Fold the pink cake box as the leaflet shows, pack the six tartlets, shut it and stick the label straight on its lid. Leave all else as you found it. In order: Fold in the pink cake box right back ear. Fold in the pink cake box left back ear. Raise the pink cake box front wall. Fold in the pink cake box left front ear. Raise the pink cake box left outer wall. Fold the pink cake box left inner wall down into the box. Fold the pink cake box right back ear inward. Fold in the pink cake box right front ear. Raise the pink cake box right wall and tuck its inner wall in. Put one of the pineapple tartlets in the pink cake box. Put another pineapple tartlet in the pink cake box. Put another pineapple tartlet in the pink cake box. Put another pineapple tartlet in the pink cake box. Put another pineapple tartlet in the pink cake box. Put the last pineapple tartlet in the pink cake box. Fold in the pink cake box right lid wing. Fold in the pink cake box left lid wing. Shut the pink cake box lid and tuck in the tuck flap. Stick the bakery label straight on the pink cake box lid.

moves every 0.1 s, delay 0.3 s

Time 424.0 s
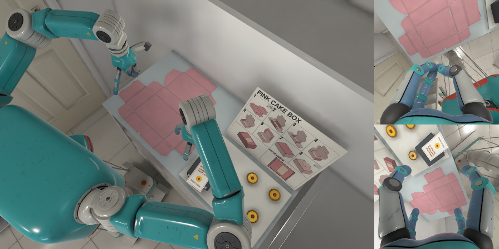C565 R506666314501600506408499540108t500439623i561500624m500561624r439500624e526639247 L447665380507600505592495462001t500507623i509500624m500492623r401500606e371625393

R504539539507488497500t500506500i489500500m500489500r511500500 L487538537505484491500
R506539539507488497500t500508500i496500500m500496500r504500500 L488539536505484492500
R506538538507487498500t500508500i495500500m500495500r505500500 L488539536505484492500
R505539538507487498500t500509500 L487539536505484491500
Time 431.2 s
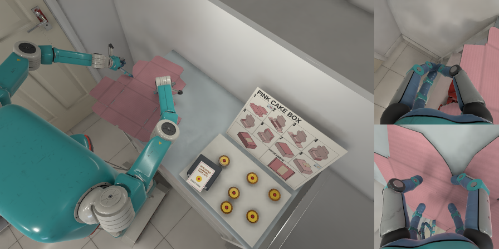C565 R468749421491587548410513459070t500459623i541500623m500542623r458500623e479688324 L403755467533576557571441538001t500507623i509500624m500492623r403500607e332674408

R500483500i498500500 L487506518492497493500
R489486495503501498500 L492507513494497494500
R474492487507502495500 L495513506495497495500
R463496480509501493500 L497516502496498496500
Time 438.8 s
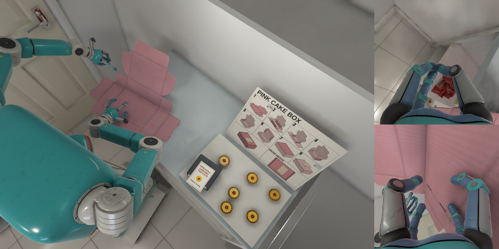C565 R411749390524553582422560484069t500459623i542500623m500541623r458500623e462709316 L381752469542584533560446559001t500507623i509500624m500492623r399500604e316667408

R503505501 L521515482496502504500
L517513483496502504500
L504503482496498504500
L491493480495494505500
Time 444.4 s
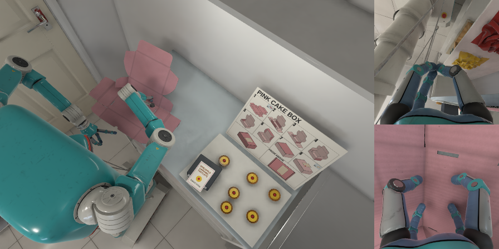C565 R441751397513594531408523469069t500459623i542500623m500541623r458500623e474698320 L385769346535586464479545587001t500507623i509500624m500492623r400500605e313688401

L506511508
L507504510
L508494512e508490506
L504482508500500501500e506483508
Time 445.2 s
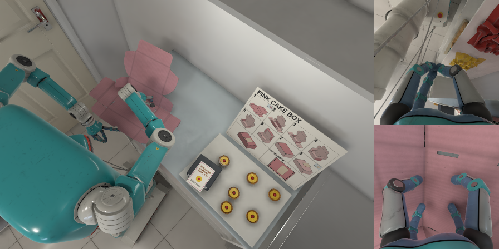C565 R441751397513594531408523469069t500458623i542500623m500541623r458500623e474698320 L389770352535587464479545587001t500507623i509500624m500492623r401500605e318683404

L507472515501504505500r496500496
L509474519501504506500r496500496
Rm500502501 L511477521501504506500r496500496
L513481524502503506500r496500496e515477504
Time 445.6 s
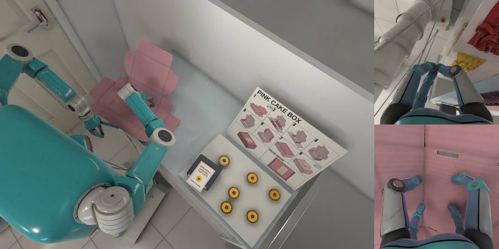C565 R441751397513594531408523469069t500458623i542500623m500541623r458500623e474698320 L389759356525589463479543588001t500507623i509500624m500492623r408500612e323671408

L515486527502503506500r493500494
Rm500503501 L516492528501502505500r489500492
L517498528500501503500r489500491
Ri501500501 L517506527
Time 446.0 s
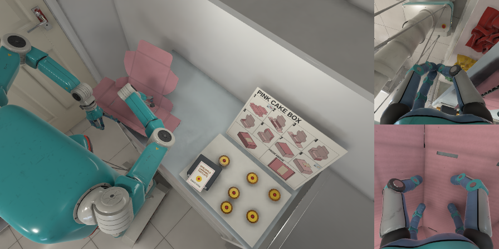C565 R441751397514594531408524469069t500458623i541500623m500541623r458500623e474698320 L393750364513592463481539590001t500507623i509500624m500492623r413500615e330662410

L515511524r489500491
L510508515r491500492
hold
Lr494500494
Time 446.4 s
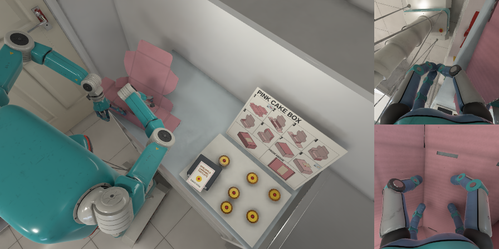C565 R441751397514594531408524469069t500458623i541500623m500541623r458500623e474698320 L399750375509592462482539591001t500507623i509500624m500492623r410500613e334664410

Ri501500500m500504501 L501501503r495500496
hold
Ri502500500
Lr498500498
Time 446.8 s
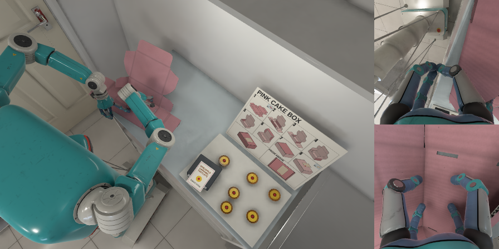C565 R441751397514594531408524469069t500458623i541500623m500541623r458500623e474698320 L400751377509592463483539591001t500507623i509500624m500492623r406500610e335664409

Lr500500499
Rm500505501
Ri502500501 L499500501
L493495491r498500498
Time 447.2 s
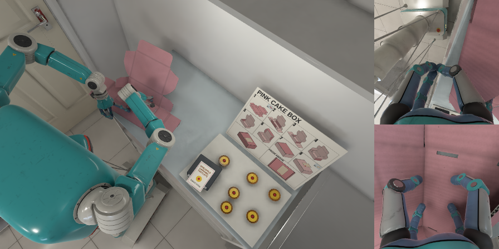C565 R441751397513594531408523469069t500458623i541500623m500541623r458500623e474698320 L400751377510592463483538591001t500507623i509500624m500492623r405500609e334664409

L486491480r496500497
L483496474500498499500
Ri503500501m500506501 L483503473499497496500r496500497
L482508474499496495500r496500497
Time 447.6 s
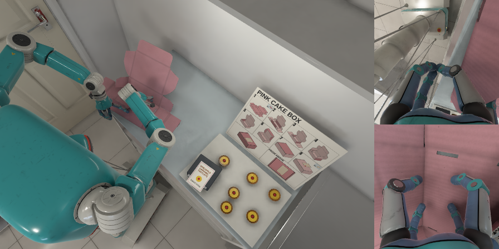C565 R441751397513594531408523469069t500458623i541500623m500541623r458500623e474698320 L398749373510592463482538591001t500507623i509500624m500492623r405500608e333662410

L480509479500497495500r498500498
L472505498504502499500r501500500e480496499
L462500519508507503500r500500499e475482499
L457498529510509505500r497500497e472479497
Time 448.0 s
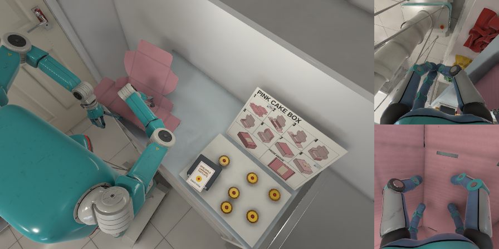C565 R441751397513594531408523469069t500458623i541500623m500541623r458500623e474698320 L390753362518591464480539590001t500507623i509500624m500492623r399500604e326665409

Ri503500502 L455497531511509506500e472479495
Rm500507502 L455497532511509506500e473478493
Ri504500502 L459497530510509506500r499500499e473484492
L475498519507506504500e483490495
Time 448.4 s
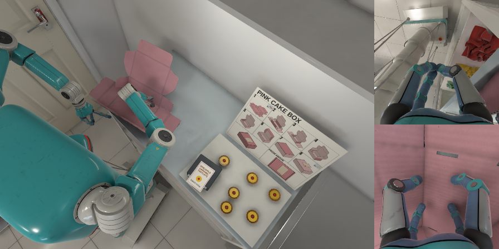C565 R441751397513594531408523469069t500458623i541500623m500541623r458500623e474698320 L371753373508597476490525596001t500507623i509500624m500492623r401500606e314657408

Ri504500501m500507501
Rm500508501
hold
Ri505500501 L499499502
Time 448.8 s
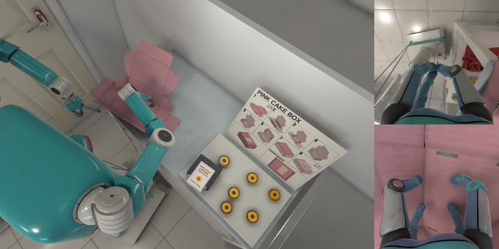C565 R441751397513594531408523469069t500458623i541500624m500541624r458500623e474698320 L359752381501599486497514599001t500507623i509500624m500492623r399500604e306652405

L493501513503502501500
L487503524507505502500
L485503528508506503500
Ri505500500m500509500 L486503529508506503500
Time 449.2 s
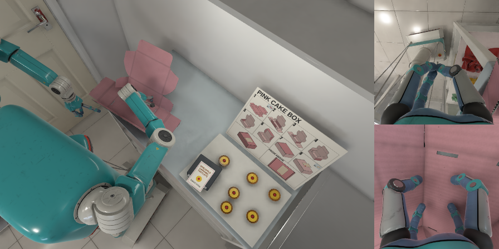C565 R441751397513594531408523469069t500458623i541500623m500541623r458500623e474698320 L358753383500599487498513599001t500507623i509500624m500492623r399500604e306651405

L492500530507507502500
L499497529504507502500
L507493528502508501500e510491503
Ri505500501m500509501 L514490527501510500500
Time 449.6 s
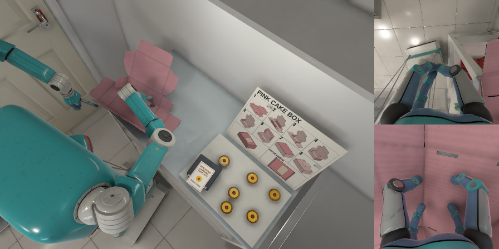C565 R441751397513594531408523469069t500458623i541500623m500541623r458500623e474698320 L352754396496600499508501600001t500507623i509500624m500492623r399500604e303650404

Ri506500501 L521490525501511500500
L525491522500511500500
Rm500510501 L528491516500512500500r499500499
L531493510500513499500
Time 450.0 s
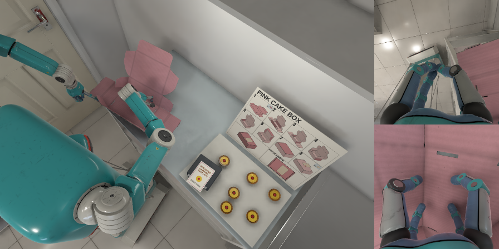C565 R441751397513594531408523469069t500458623i541500623m500541623r458500623e474698320 L358751408495600501523500597001t500507623i509500624m500492623r401500606e308647406

Ri506500502 L533495503500514499500
L532498496501515500500
L527502487501514500500e527503504
L522504482500512500500e523503502
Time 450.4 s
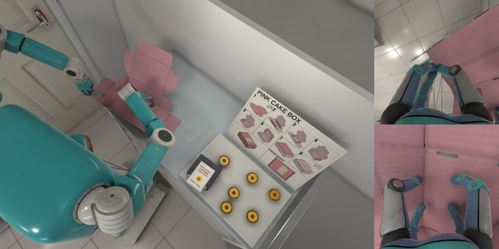C565 R441751397513594531408523469069t500458623i541500623m500541623r458500623e474698320 L371749413495600502542500591001t500507623i509500624m500492623r402500607e318648408

L513502487500507500500
Rm500510501
Ri507500501
L497499502500499500500
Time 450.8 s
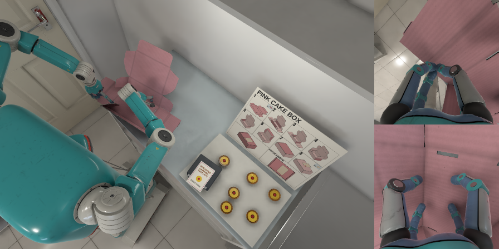C565 R441751397513594531408523469070t500458623i541500623m500542623r458500623e474699321 L381750407495600503557500582001t500507623i509500624m500492623r401500606e328649409

L487496511500493500500
L475494520500486500500
L466495518499483500500
L464497511499483500500
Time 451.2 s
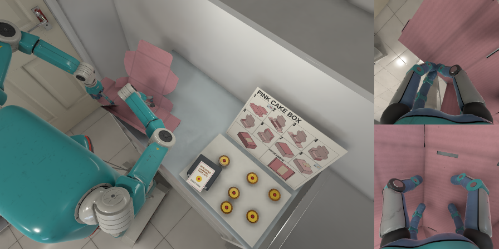C565 R441751397513594531408523469070t500458623i541500623m500542623r458500623e474699321 L378749409495600503553499585001t500507623i509500624m500492623r400500605e325649409

L477499505500489500500
Rm500510502 L493499502
hold
hold
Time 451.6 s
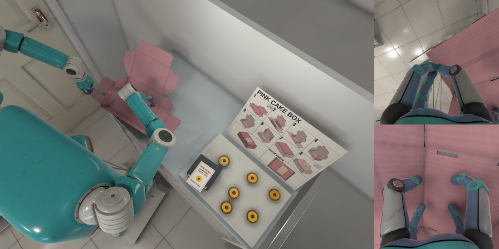C565 R441751397514594531408523469070t500458623i541500623m500542623r458500623e474699320 L365748414495600502533500595001t500507623i509500624m500492623r400500605e313647407

Ri508500501
R500506499t500504500i499500501m500501501r504500500 L499500499500499499500
R500501499t500512500i489500501m500489501r512500500 L493504491498492495500
R500495499t500512500i488500500m500488500r512500500 L487509482496484491500
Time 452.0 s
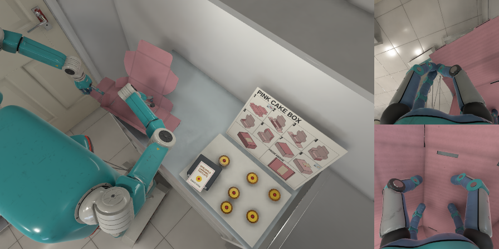C565 R441751397513594531408523468069t500458623i541500623m500541623r458500623e475699320 L365748414495600502532500595001t500507623i509500624m500492623r400500605e313647407

R500488500t500513500i487500500m500487500r513500500 L484511477495481488500
R498481499501501500500t500506500i493500499m500493499r506500500 L484511476495481488500
R493472491498506501500t500504499i494500499m500493499r506500499 L484511476494480488500
R486465484496510502500t500504499i494500498m500493498r506500498 L485511477494480488500
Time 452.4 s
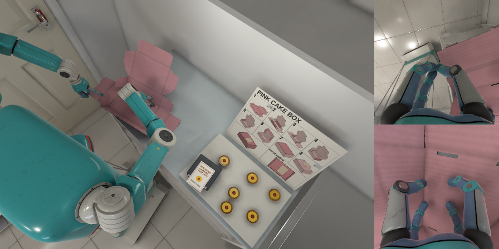C565 R441749397514594531408523469047t500471623i531500624m500532624r470500624e475698321 L361752408507600498513501599001t500507623i509500624m500492623r400500605e304649404

R479467479496509502500t500508497i488500496m500487496r512500496 L485511477495481488500
R475471475497506501500t500501499i498500499m500497499r502500499 L484512477496481488500
R472478473499503500500t500498501i501500501m500502501r498500501 L487516479497482489500
R470485472501501500500e495500502 L491520482498484491500
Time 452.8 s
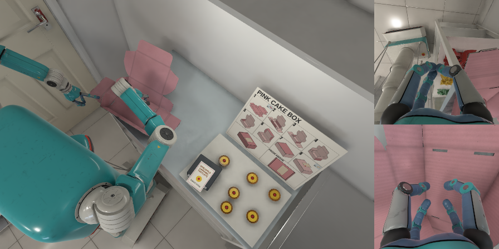C565 R436737391514596525405520478032t500477622i523500622m500523622r477500622e475695322 L355758398526596495484509598001t500507623i509500624m500492623r400500605e291653398

R469494470504501498500e500493504 L496526486501486494500
R470501468505500497500i501500501e501487507 L499529491504488496500
R472508469505500497500e497487508 L500518496504493498500
R475511472505500497500e493490507 L500505498
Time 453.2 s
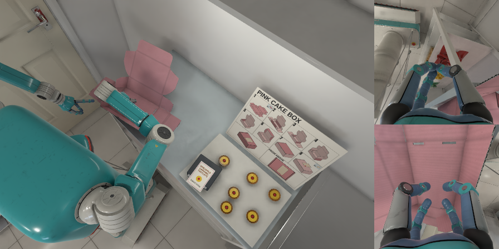C565 R423731378516595527404522482036t500475623i524500623m500524623r476500623e473694324 L351768390539592502462514592001t500507623i509500624m500492623r400500605e282664391

R485507483504500498500e494493505
R495501494 L500499500500500500500
hold
hold
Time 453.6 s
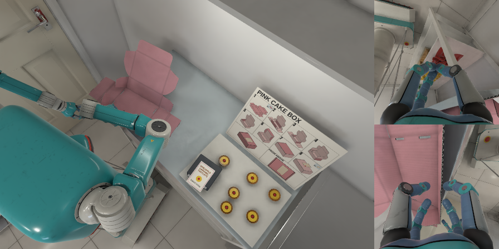C565 R414735367521592534405528484036t500475623i525500623m500525623r476500623e471690327 L351773389541591508457512589001t500507623i509500624m500492623r400500605e280671389

hold
hold
L499498499
hold
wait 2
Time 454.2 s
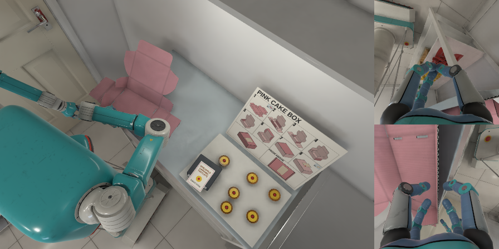C565 R414735367521592534405527483036t500475623i525500623m500525623r476500623e471690327 L351773389541591507457512589001t500507623i509500624m500492623r400500605e280671389

R502510502t500505500i495500500m500496500r504500500 L503506500
R504521505501500499500 L507512501501499500500
R505523506t500505500i495500500m500495500 L509513502e501521496
R504519506t500505500i494500500m500495500r504500500 L508511503501499500500e501520495
R503511503t500505500i495500500m500495500r504500500 L509505507e503512499
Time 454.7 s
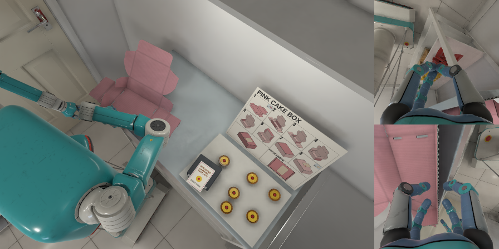C565 R414738367521592534405528484033t500477623i523500623m500523623r477500623e471691326 L352775389541591508457512589001t500507623i509500624m500492623r400500605e281675389

R501503501t500505500i494500500m500495500r504500500 L511499512e505507502
Rt500505500i494500500m500495500r504500500 L512497514
R500499500t500505500i494500500m500495500r504500500 L510497513
Rt500505500i494500499m500495500r504500500 L506497507
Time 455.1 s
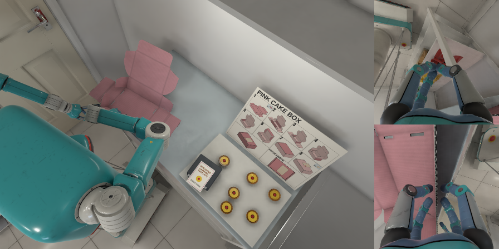C565 R416746370522591534405528484021t500484623i517500623m500518623r481500623e472693325 L356779392541591509456511589001t500507623i509500624m500492623r400500605e282681388

Rt500505500i494500499m500495500r505500500 L502497502
R500500499t500505500i494500500m500495500r505500500
Rt500500499i499500500m500495500r505500500 L499497500
Ri500500499m500494499r505500500 L499489501
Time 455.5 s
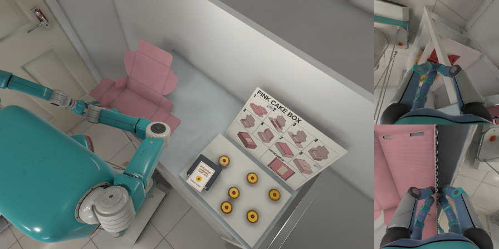C565 R416746370521591534405528484010t500489624i511500623m500513623r486500623e472693325 L360779396541591509456511589001t500507623i509500624m500492623r400500605e284681390

Rm500499499r505500500 L498479503498502500500
R500499500t500508497i490500495m500492495r507500496 L499475503497505501500
Rt500517491i477500486m500480486r519500486 L502475502496507501500
Rt500523485i467500475m500470476r529500476 L505475503495509502500e512472513
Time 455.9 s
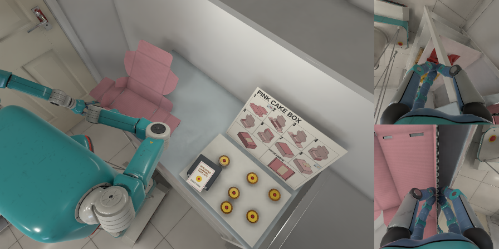C565 R416746370521591534405528484006t500489623i510500624m500509624r490500624e472694325 L359776397541591508456511589001t500507623i509500624m500492623r400500605e284677391

Rt500523484i467500473m500468474r531500474 L507476504495509502500e515471514
Rm500469475r531500474 L510477505495509502500e513477511
R499500499499499501500t500521485m500470475 L512478507495509502500
R500499501494499503500 L516483512496507502500
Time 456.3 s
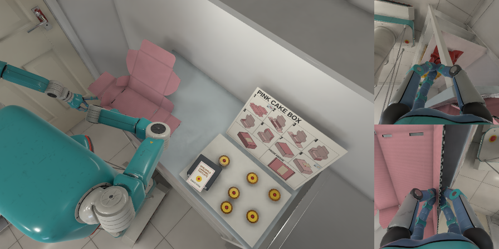C565 R416746370522591534405529484001t500493622i507500623m500507622r491500623e472693325 L360765398539592498466517592001t500507623i509500624m500492623r402500607e288665396

R502498504490499506500 L521487518497506502500r497500497
R503498505488499508500 L523490522498505501500r497500497
R503498505487499508500 L522491523498504501500
R503498505487499508500 L519494523499503501500r497500497
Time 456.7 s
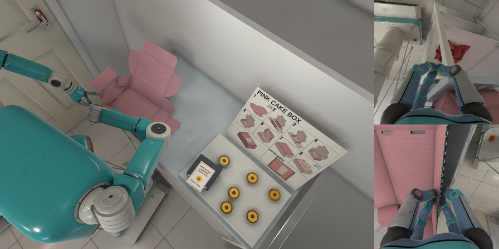C565 R417746371519594530405525483000t500493622i507500623m500507622r491500623e473693324 L366758402535593487475523594001t500507623i509500624m500492623r404500608e295661400

R503497505487499509500 L518495524r498500497
R503498505488499509500 L518497525r498500498
R502498504489499508500 L517498523500501500500r500500499
R501498502493499505500r531500473 L510498514r499500499
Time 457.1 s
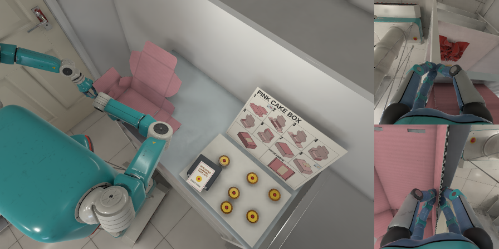C565 R418745373508599512403510480000t500494622i507500623m500507622r491500623e473692325 L375756413533593482480525595001t500507623i509500624m500492623r405500609e303664404

Lr497500497
R498499499499499500500 Lr494500495
hold
hold
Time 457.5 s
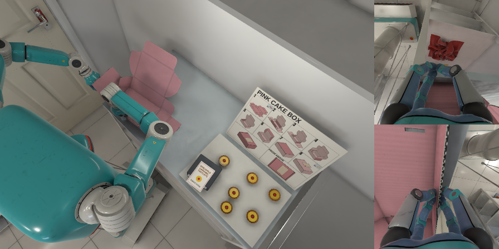C565 R419745375499600500402498479000t500494622i507500623m500507622r491500623e473692325 L381755421532593481481526595001t500507623i509500624m500492623r407500611e308666406

Lr495500495
L501497500t500509500i508500499m500490500r526500515
L505495501499501498500t500521501i521500499m500477500r583500506
L509493503497503496500t500529500i528500499m500470500r579500503
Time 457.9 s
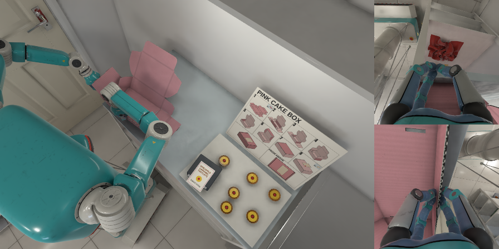C565 R419745375499600499402499479000t500494622i507500623m500507622r491500623e472692325 L381756421532593482481526595001t500507623i509500624m500492623r405500609e308666406

R500499499500498500500i468500474r532500472 L510493505496503495500t500529500i532500500m500468500r540500498
L510493505497503495500t500522499r492500500
R500499500500498500500 L511493504497503496500m500485499r477500504
L512492504496503495500m500490499r481500503
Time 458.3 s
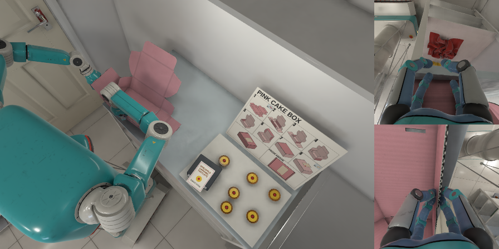C565 R419745375499600499402499479000t500494622i507500623m500507622r491500623e472692325 L384754422536591478484529594045t500530624i528500623m500471624r475500620e309668406

R500499499500498500500 L511492504496503495500m500493499
L511492504496503495500r495500500
R500499499500498500500 L511491504496502495500
L510489502496502495500
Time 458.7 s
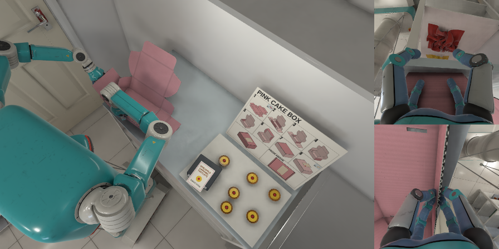C565 R419745375499600499403499477000t500494622i507500623m500507622r491500623e472692325 L389751424541586471491535593080t500546623i546500623m500453623r457500623e312671406

R499499500500498501500 L507485500495501493500m500499500
L506481498493500491500
L505481496493500491500m500500501
R500499500500499500500 L507482494494500492500r499500500
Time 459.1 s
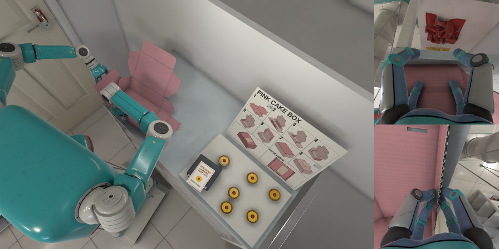C565 R419745374499600499403499475000t500494622i508500623m500507622r491500623e472692325 L393747425547581464498542591082t500547623i546500623m500451623r454500623e314673406

Rt500520486m500471476r532500471 L510485491495500494500m500501500
L513489488495500495500
R499499499 L515494487496500495500
L515497487497500495500m500501500r498500500
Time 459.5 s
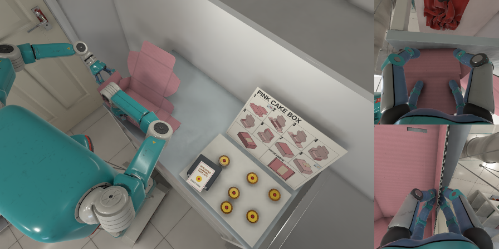C565 R419745375499600499403499474000t500493622i508500623m500507622r491500623e472692325 L397740423557570457504550586081t500547623i546500623m500452623r454500623e313675406

L514499488
L513500488500500501500r496500501
L511501489502500504500
L510501491505501506500r495500501e510488505
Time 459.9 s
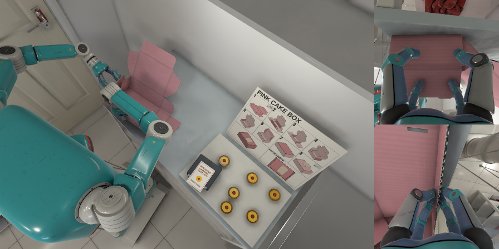C565 R419745375499600499403499475000t500493622i508500623m500507622r491500623e472692325 L403738418562563454507554584080t500547623i546500623m500453623r456500623e314677405

Rr533500470 L508501493506501508500
L505502495507500510500
L503502496508500510500
L502502496509501511500
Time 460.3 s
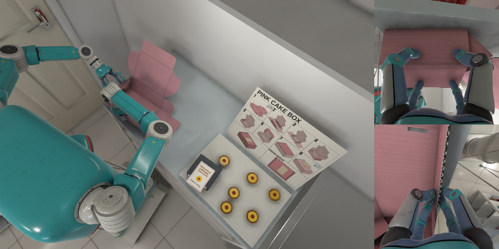C565 R419745374499600499403499475000t500493622i508500623m500507622r491500623e472692325 L407739415558569456504551586080t500547623i546500623m500453623r453500623e318673407

L502502496508501511500
L502503497508500510500r501500500
L501503498505500507500
hold
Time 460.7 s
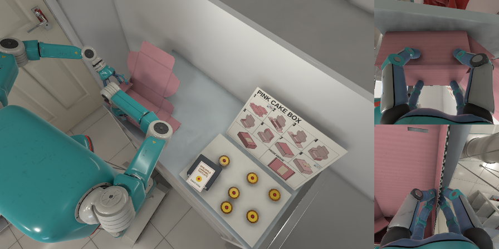C565 R419745374499600499403499475000t500493622i508500623m500507622r491500623e472692325 L409739414546581465497541591079t500547623i546500623m500454623r451500624e323666409

Lr502500500
hold
Rt500515491i474500482m501477484r527500479 Lm500499501r503500500
Rt500505497i490500495m500492495r510500494
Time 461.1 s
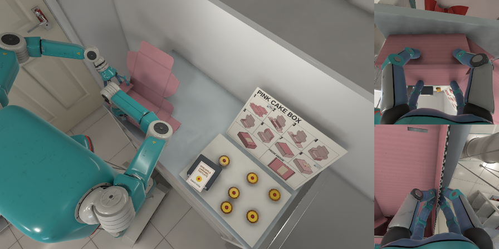C565 R419745374499600499403499475000t500493622i508500623m500507622r491500623e472692325 L409740414540586469495536593079t500547623i546500623m500454623r451500623e325664409

R499498500t500499500i501500500m500501500r499500500 Lr504500500
Rt500498500i502500500m500502500r498500500
Rt500497500i503500500m500503500r497500500 Lm500499502r505500500
R500498500t500497500i504500500m500504500r495500500
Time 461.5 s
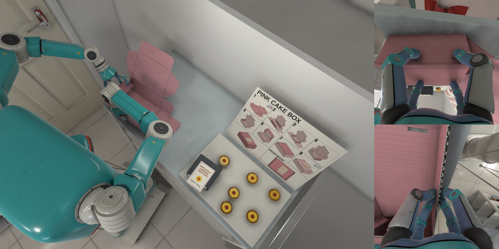C565 R419745374499600499403499475002t500492623i508500623m500508623r491500623e472692325 L409740414540586469495536593080t500547623i546500623m500454623r451500623e325664409

R500495499t500487500i514500500m500514500r486500500
R501483499t500485500i519500499m500516500r481500500 Lr504500500
R504472499501500501500i515500499r487500500
R515471499503502504500i507500500r495500500
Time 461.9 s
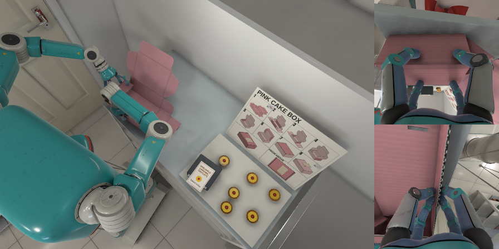C565 R419744375499600499404498474009t500489623i512500623m500511623r487500623e473691325 L409740414540586469495536593080t500547623i546500623m500453624r453500623e325664409

R529477497506504508500i501500500 Lm500501500
R544483496509507513500 Lm500501499r502500500
R553489497510509517500i499500500
R556497504506509518500
